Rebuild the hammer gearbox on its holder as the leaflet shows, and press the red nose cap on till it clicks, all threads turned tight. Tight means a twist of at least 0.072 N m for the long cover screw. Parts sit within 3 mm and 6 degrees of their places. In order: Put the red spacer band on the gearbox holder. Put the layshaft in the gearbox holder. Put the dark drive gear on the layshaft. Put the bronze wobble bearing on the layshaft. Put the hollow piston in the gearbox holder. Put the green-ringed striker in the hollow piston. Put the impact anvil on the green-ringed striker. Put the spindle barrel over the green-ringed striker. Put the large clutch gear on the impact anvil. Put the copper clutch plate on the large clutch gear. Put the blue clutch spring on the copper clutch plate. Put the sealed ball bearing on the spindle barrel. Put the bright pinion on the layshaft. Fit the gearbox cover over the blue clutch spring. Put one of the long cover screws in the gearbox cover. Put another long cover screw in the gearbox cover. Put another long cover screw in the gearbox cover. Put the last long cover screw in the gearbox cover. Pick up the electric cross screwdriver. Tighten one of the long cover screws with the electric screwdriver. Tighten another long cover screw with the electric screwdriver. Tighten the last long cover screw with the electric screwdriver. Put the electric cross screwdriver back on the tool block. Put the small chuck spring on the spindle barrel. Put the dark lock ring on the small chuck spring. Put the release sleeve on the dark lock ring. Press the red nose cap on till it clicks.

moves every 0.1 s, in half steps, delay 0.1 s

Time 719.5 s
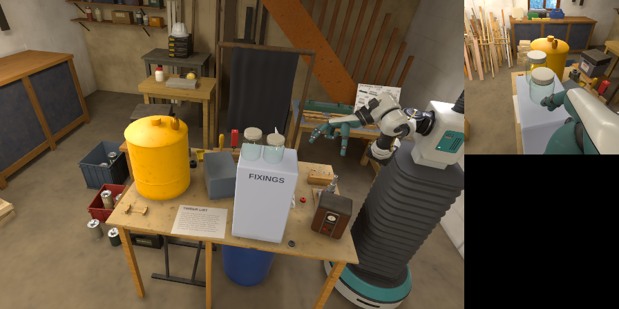C535 R589620440464584460424498566096t515488623i524605625m506606625r490540566l478539560e665644470

B546517472
B546517471
B548518470
B549518470
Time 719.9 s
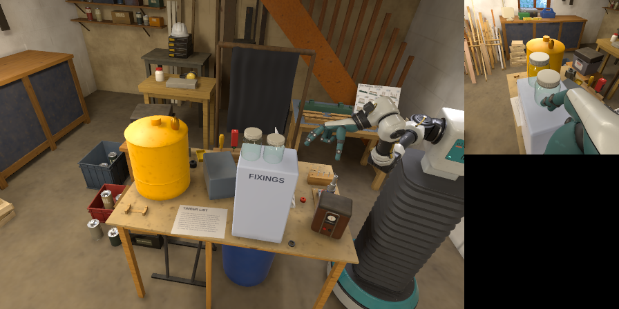C535 R582621435460584464430498572096t515488623i524605625m506606625r490540566l478539560e661644458

B551518469
B551518469
B551518469
B550518469
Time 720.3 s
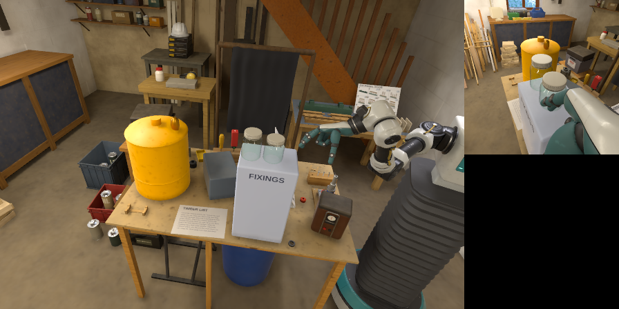C535 R575621429457584467437498578096t515488623i524605625m506606625r490540566l478539560e656644446

B550519468
B550519468
B551518468
B550518470
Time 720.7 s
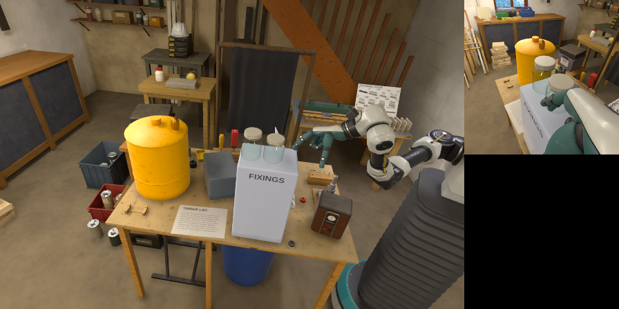C535 R567620425454584471445498583096t515488623i524605625m506606625r490540566l478539560e649644433

B549518470
B548518470
B548517471
B546517472
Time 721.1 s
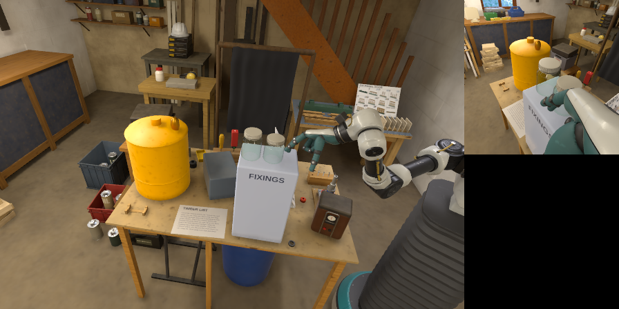C535 R559621421452584476453498588096t515488623i524605625m506606625r490540566l478539560e641644422

B544516473
B543516473
B541515474
B539514476
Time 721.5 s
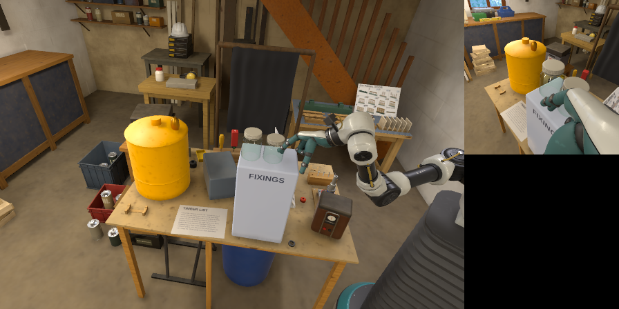C535 R551621418450584480460498592096t515488623i524605625m506606625r490540566l478539560e634644412

B537514477
B535513478
B534512479
B531511481
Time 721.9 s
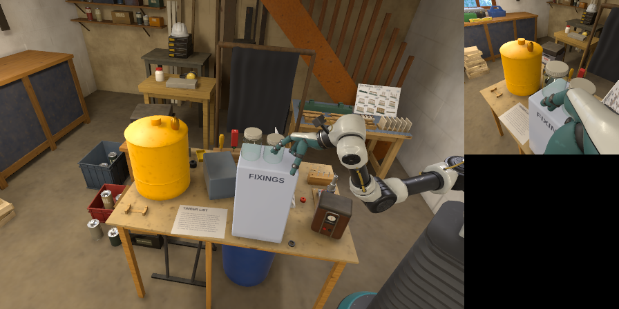C535 R545621416449584484467498594096t515488623i524605625m506606625r490540566l478539560e626644405

B528511483
B525510485
B523509486
B520508487
